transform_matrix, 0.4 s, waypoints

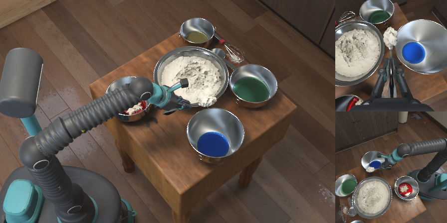R 488 270 955, 60 29 -75, 41 -91 -2, 6. Camera 542 -569 2252, -7 53 -85, 99 13 -1
matrix: 0.686 0.412 0.600 0.488 0.292 -0.911 0.292 0.270 0.666 -0.025 -0.745 0.955; gripper: 0.006

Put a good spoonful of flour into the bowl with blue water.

matrix: 0.856 0.174 0.487 0.506 0.014 -0.950 0.313 0.207 0.517 -0.261 -0.815 0.955; gripper: 0.000
